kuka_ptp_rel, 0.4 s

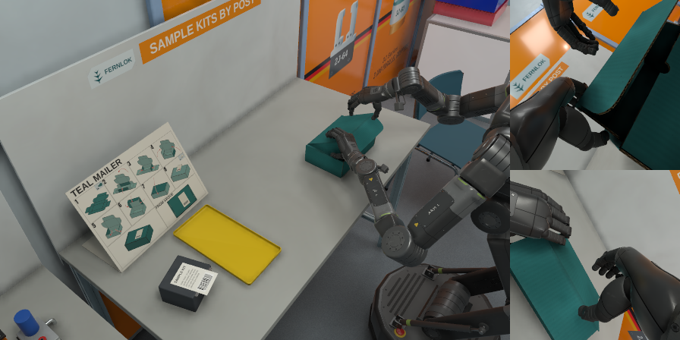R joints 48 9 -44 109 13 -98 21, 501 -19 203, 23 -16 -96, 89 43 14, 66, tips 15 6 125, 21 87 125, 4 87 125, -12 87 122, -28 89 109. L joints 21 39 -44 107 -27 -17 47, 534 111 121, 79 -18 -59, -41 57 -72, 50, tips 15 -14 124, 21 -80 126, 4 -79 125, -13 -80 122, -27 -82 109. Torso joints 372. Base. Camera -64 1257 1125, 49 -57 -66, -77 -64 -2

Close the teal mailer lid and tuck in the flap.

R: PTP_REL {A1 2.17, A2 2.46, A3 -8.46, A4 -3.91, A5 2.76, A6 4.00, A7 8.18}
L: PTP_REL {A1 4.16, A2 2.03, A3 -3.37, A4 4.88, A5 4.71, A6 -14.53, A7 1.01}
L: GRIP(61.9)
L: SET_thumb({thumb_x -0.2, thumb_y 6.2, thumb_z 0.0})
L: SET_index({index_x 0.0, index_y -9.4, index_z -0.3})
L: SET_middle({middle_x 0.0, middle_y -5.8, middle_z 0.0})
L: SET_ring({ring_x 0.0, ring_y -5.7, ring_z 0.0})
L: SET_little({little_x 0.1, little_y -3.5, little_z 0.5})
SET_torso({t1 -1.3})
